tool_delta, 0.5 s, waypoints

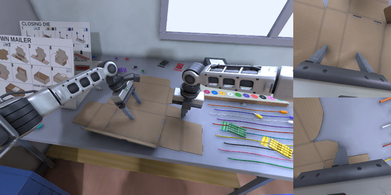R 161 450 384, 3 100 6, 96 -2 -28, 0. L -51 447 408, 46 88 -13, -28 0 -96, 90. Base. Head 2 43. Camera 465, 0 68 73, 100 0 0

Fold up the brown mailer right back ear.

R503475463542500500500 L496502510499500500501 B500500500
